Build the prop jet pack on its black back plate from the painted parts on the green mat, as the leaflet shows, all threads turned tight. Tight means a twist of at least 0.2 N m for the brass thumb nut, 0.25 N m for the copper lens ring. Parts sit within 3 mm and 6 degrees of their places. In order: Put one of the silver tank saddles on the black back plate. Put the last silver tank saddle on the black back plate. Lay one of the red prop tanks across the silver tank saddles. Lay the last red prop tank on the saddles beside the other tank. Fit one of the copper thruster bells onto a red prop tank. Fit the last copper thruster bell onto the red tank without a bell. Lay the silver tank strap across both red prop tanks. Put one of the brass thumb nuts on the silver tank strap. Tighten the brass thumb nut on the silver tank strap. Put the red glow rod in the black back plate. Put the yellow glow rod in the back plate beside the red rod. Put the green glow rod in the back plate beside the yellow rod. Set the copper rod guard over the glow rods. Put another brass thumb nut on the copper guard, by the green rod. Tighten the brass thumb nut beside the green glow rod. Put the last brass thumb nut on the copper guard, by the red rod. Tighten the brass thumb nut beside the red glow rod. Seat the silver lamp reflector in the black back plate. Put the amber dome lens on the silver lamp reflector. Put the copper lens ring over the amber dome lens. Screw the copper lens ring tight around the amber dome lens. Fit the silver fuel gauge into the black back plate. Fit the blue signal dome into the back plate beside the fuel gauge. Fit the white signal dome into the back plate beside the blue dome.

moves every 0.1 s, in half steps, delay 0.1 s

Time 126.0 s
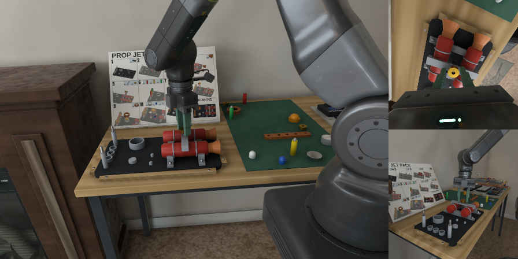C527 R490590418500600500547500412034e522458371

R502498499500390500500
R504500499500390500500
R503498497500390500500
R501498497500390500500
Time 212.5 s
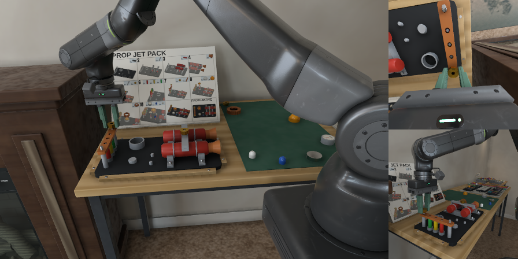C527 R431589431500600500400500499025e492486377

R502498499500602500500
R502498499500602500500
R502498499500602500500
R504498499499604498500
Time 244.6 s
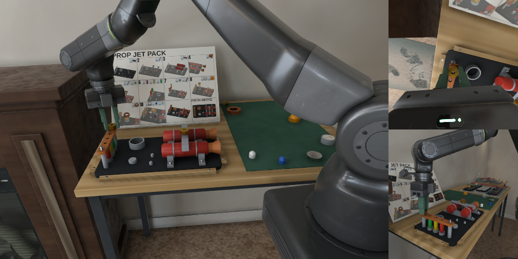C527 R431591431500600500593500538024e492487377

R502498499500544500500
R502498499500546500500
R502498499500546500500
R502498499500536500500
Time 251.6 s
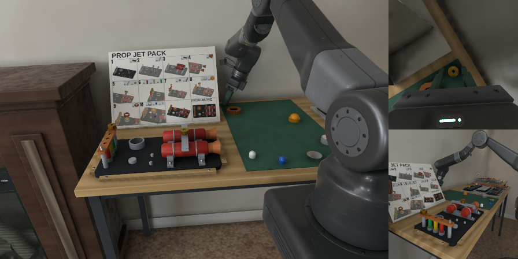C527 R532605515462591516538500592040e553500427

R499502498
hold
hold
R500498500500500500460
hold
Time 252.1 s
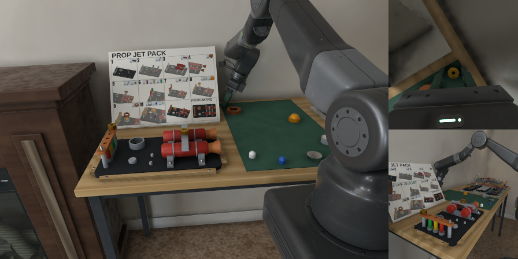C527 R531607515462591516538500592040e552501428

R501498497
hold
hold
hold
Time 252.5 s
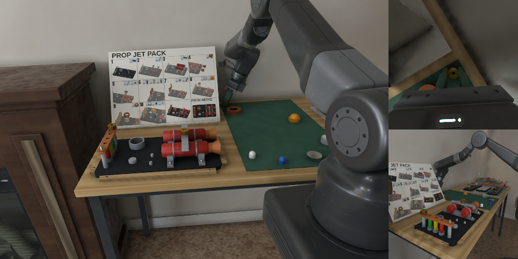C527 R531607515462591516538500592024e552501428

R499486498
R499466496
R498448479502496499500
R498440451501490497500
R499444425500482494500
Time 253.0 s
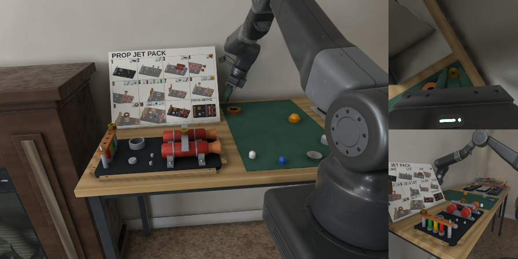C527 R531601513462591516537499593024e552496425

R497460409501474491500
R496476403502468489500
R498484402502466489500
R495490405500464489500
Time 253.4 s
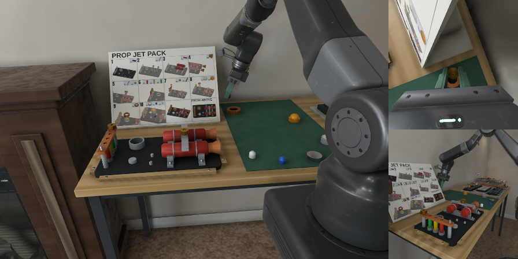C527 R531592495466593511520496598024e551480414

R493492404498464490500
R486494404499464492500
R477492408499464492500
R468492412499466492500
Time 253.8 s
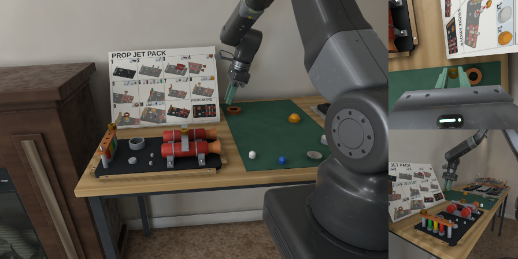C527 R529590474471596502492495600024e549470405

R460492415500466494500
R452492420498464494500
R445492425498464494500
R438490430499464496500
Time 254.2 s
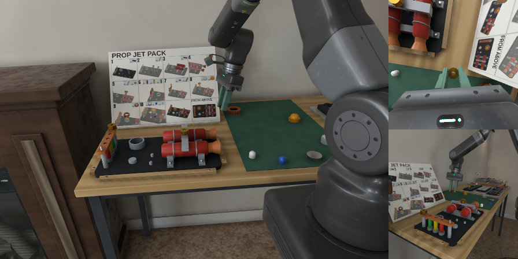C527 R520588456477597495466497594024e543463395

R434490436497464497500
R430492441495464498500
R427492445495464498500
R424492448496464500500
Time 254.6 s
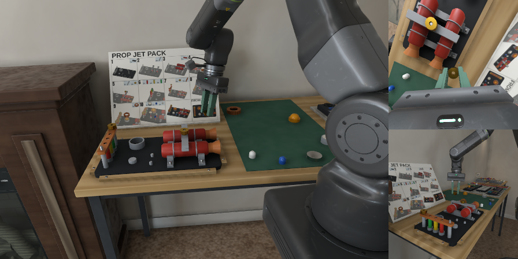C527 R506587441482598487441500581024e535461388

R423490451496464500500
R424490453494464500500
R422490453494466502500
R422492453494466502500
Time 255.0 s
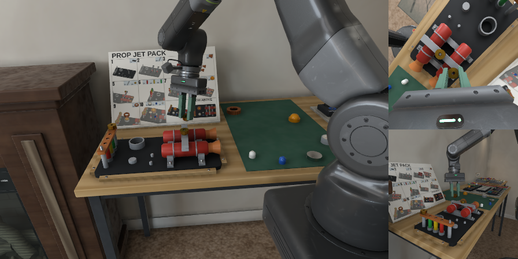C527 R489585430488597479421504561024e525463383

R424492453493464503500
R424490453493464503500
R424490453493466503500
R422490453491466506500
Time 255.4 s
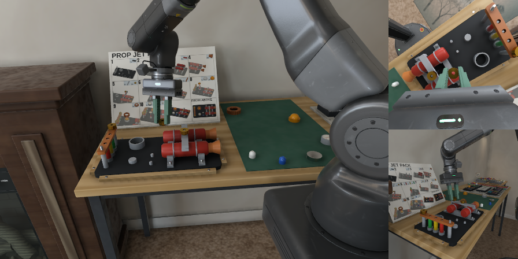C527 R471584420494596472407505538024e516466379

R422490453490466506500
R422492453490466506500
R421492451490466506500
R418494450492472507500
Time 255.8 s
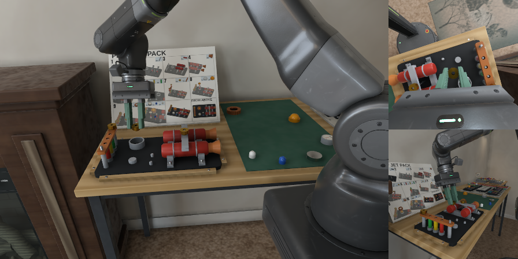C527 R453582410499593464401504512024e505472376

R419498452494480507500
R433506460497488503500
R455516473498494501500
R476514483
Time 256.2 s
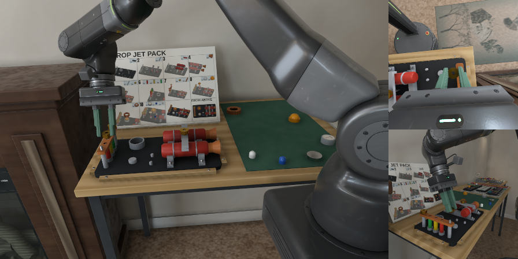C527 R436582400503592460400501495024e496479372

R493506494
hold
hold
R502498499
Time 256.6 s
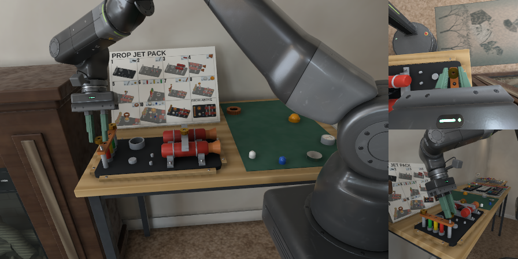C527 R433585398503591459400500494024e493481372

hold
hold
R504498499
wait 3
R502500499
R502504499
R502508499501502502500
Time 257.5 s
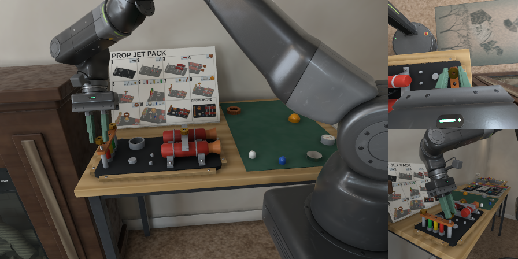C527 R433585398503591459400501494024e493481372

R502510499
R504510499
R503510497
R503510497
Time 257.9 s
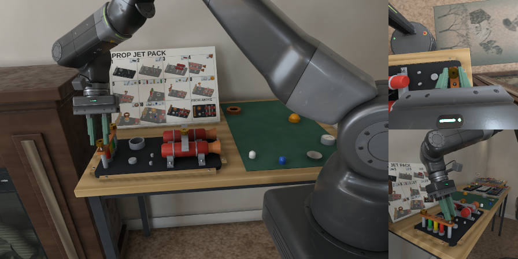C527 R433587398502591460400500495024e493482372

R502498499500500500500
hold
hold
R503498497
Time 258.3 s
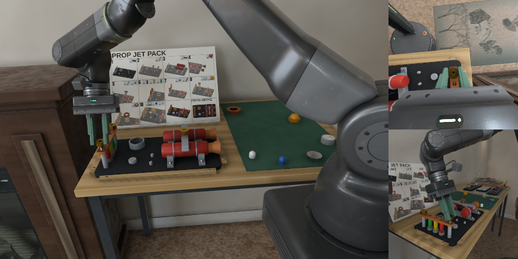C527 R433587398502591460400500495024e493482372

hold
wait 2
R502490499
R502484499
hold
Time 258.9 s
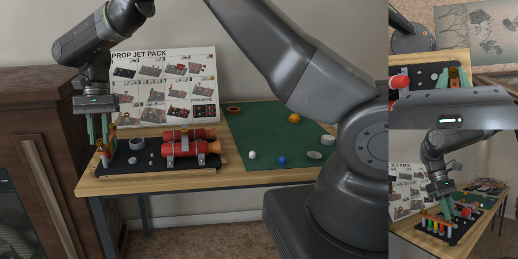C527 R433586398502591460400500495024e493482372

R502494499
hold
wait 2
R503504497
R503508497
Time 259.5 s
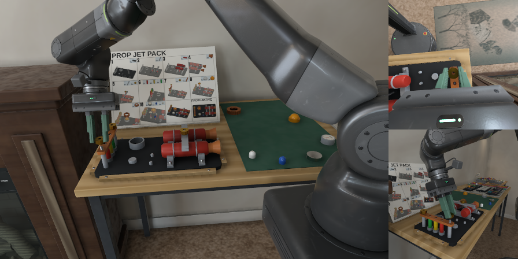C527 R433585398502591460400500495024e494481372

R501510497
R501508497
R502508499
R504508499
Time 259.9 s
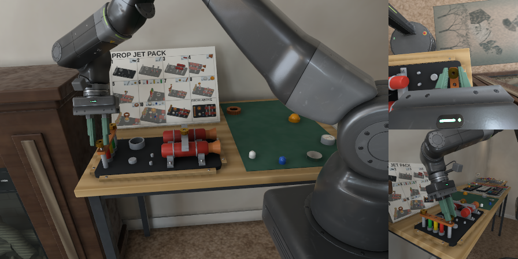C527 R433588398502591460400499495024e493482372

hold
hold
R502500499502498499510
hold
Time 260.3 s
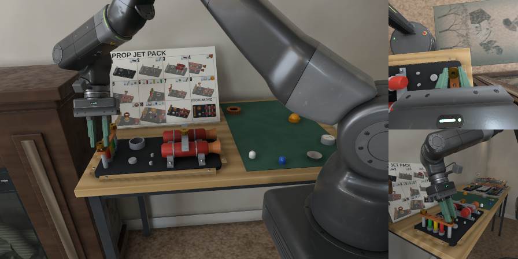C527 R433588398502591459400500495024e492483372

R502500499500500500500
hold
R502498499503500501500
R502498499515500500500
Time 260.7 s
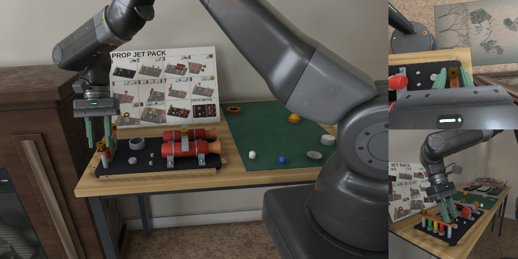C527 R433589398502591460400500494034e492483372

R502500499529500502500
R502500499535500501500
R501500504537500501500
R501500504537500503500
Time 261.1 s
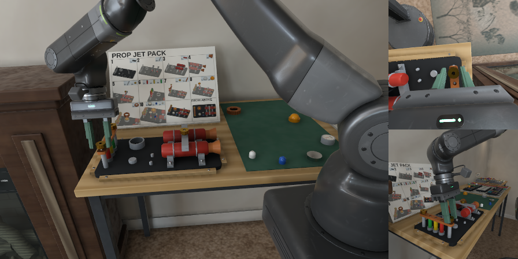C527 R433589398501598480400500495034e493478366

R501500502535500501500
R503498501522500502500
R502498499
hold
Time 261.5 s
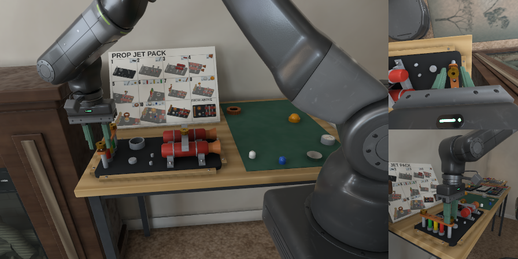C527 R433589399500600499400500494034e495474359

hold
hold
R502498499500494500500
R502498499500464500500
R502500499500434500500
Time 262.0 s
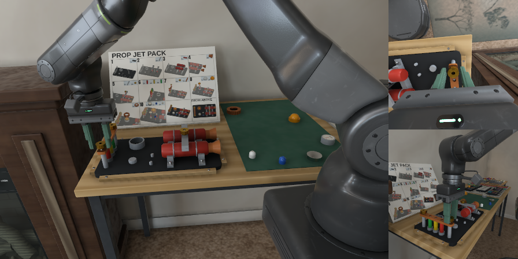C527 R433589399500600500400500494034e495474359

R502500499500420500500
R502498499500418500500
R502498499500418500500
R502498499501424502500
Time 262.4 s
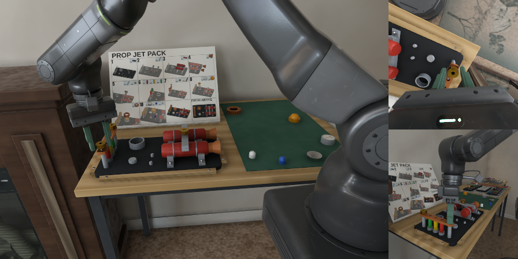C527 R433589399500600500419500441034e494474359

R502498499501452502500
hold
R502498499500498500500
hold
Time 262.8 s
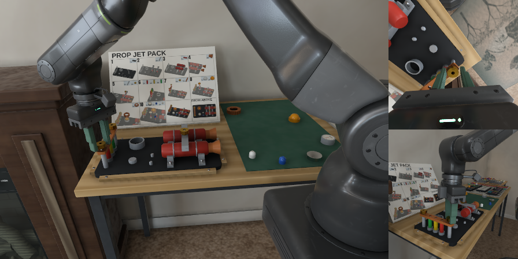C527 R433589399500600500446500416034e495474359

R502498499500500500466
hold
hold
hold
R502500499500508500500
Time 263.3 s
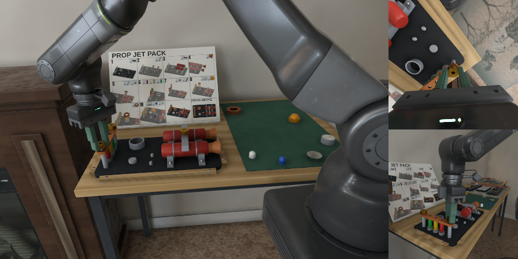C527 R433589399500600500446500416025e495474359

R502500499500546500500
R501500497500588500500
R501500497500606500500
R501500497500610500500
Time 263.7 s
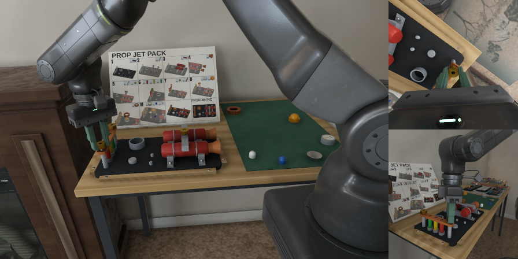C527 R433589399500600500421500439024e495474359

R502500499500610500500
R502500499500610500500
R502500499500610500500
R502500499500610500500
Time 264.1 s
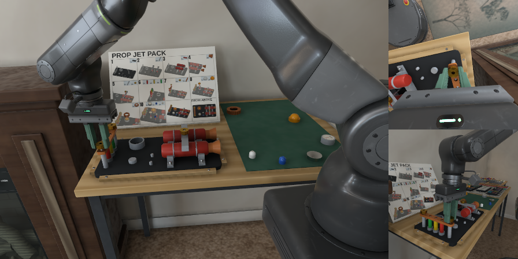C527 R433589399500600500402500518024e494474359

R502500499500610500500
R502500499500610500500
R501500497500610500500
R501500497500610500500
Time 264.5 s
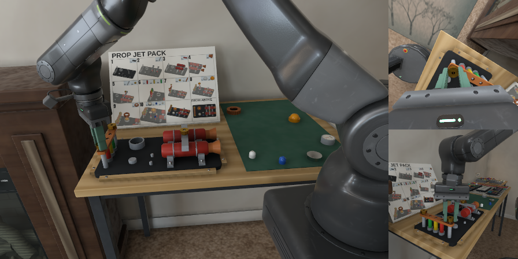C527 R433589399500600500447500585024e494474359

R501500497500610500500
R502500499498610501500
R502500499498610501500
R502500499500610500500
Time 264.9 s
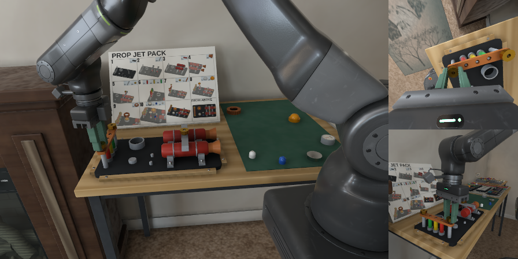C527 R433589399500600500528500596024e494474359

R501500497500610500500
R501500497500610500500
R501500497500610500500
R501500497500610500500
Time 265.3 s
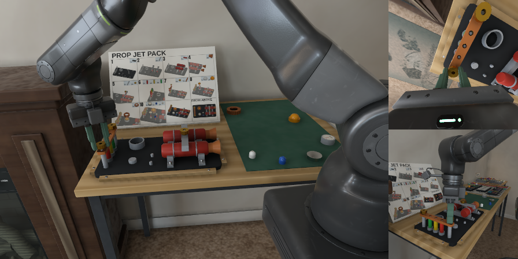C527 R433590399500600500590500544024e494474359

R501500497500610500500
R502500499500610500500
R502500499500610500500
R501500497500610500500
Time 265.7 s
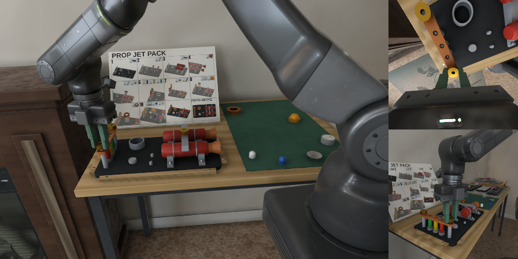C527 R433590399500600500593500463024e494474359

R501500497500610500500
R501500497500610500500
R501500497500610500500
R501500497500602500500
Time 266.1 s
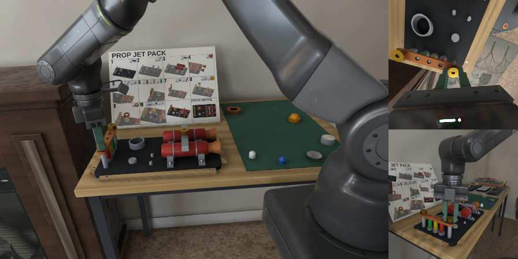C527 R433590399500600500544500410024e494474359

R501500497500564500500
hold
R501500497500504500500
hold
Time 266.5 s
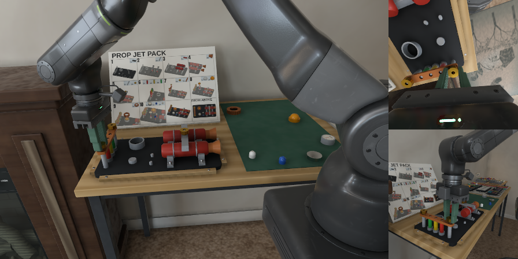C527 R433590399500600500486500401024e494474359

hold
R502498499500500500500
hold
hold
hold
R502498499500500500510
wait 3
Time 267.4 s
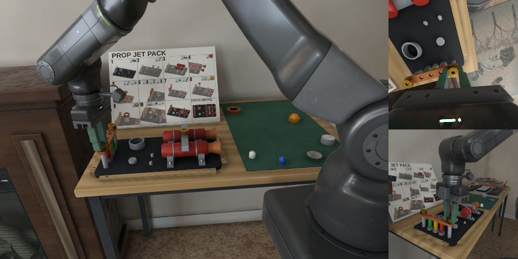C527 R433590399500600500485500401024e494474359

R502498499500496500500
R502500499500460500500
R501500497500418500500
R501500497500396500500
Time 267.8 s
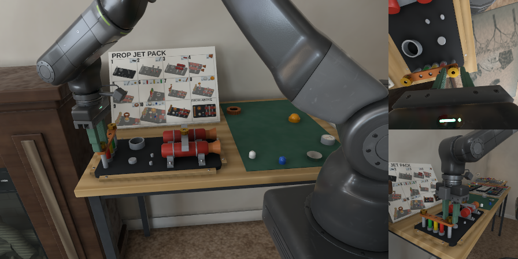C527 R433590399500600500498500400034e494474359

R502498499500390500500
R502498499498390501500
R502498499498390501500
R502498499500390500500
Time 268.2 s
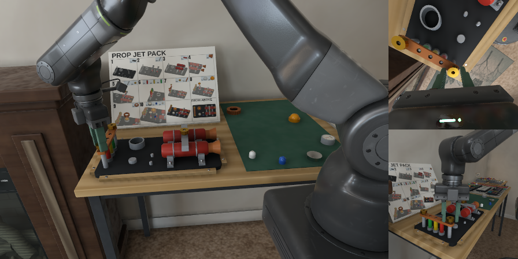C527 R433590399500600500571500429034e494474359

R502498499500390500500
R502498499500390500500
R502500499501390502500
R502498499501390502500
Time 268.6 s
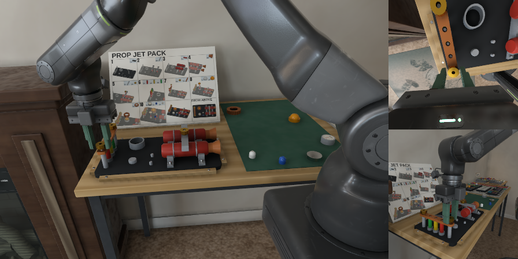C527 R433590399500600500600500495034e494474359

R504498499500390500500
R502498499500390500500
R502498499500390500500
R502498499500390500500
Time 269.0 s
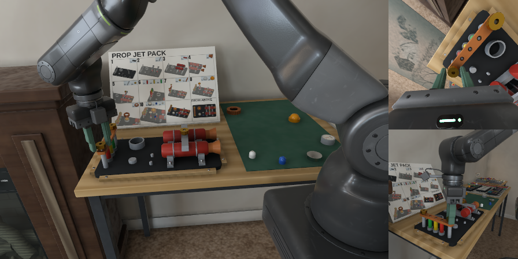C527 R433590399500600500563500578034e494474359

R502498499500390500500
R502498499500390500500
R502498499501390502500
R502498499501390502500
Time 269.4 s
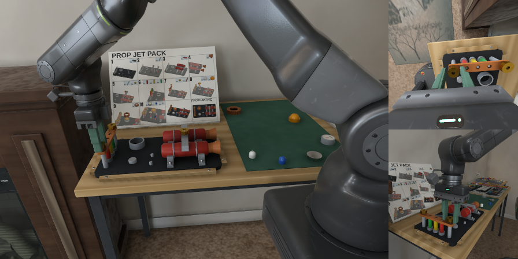C527 R433590399500600499484501599034e494474359

R502498499502390499500
R502498499502390499500
R502498499500390500500
R502498499500390500500
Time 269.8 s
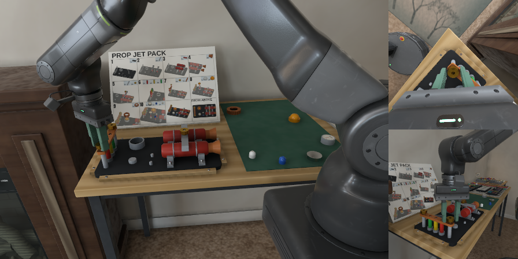C527 R433590399500600500422500563034e494474359

R502500499500390500500
R501500497500390500500
R502498499501392502500
R502498499501390502500
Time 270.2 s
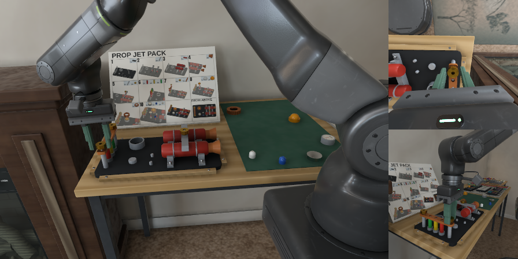C527 R433590399501600500403501474034e494474359

R504498499500392500500
R502498499500428500500
R502498499500472500500
hold
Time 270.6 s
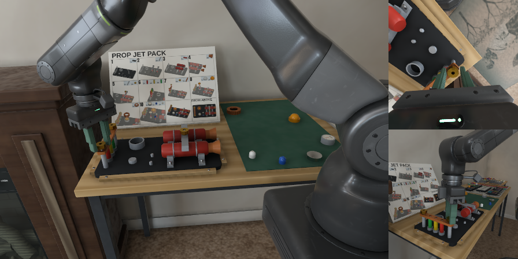C527 R433590399500600500442500419034e494474359

hold
R502498499500502500466
hold
hold
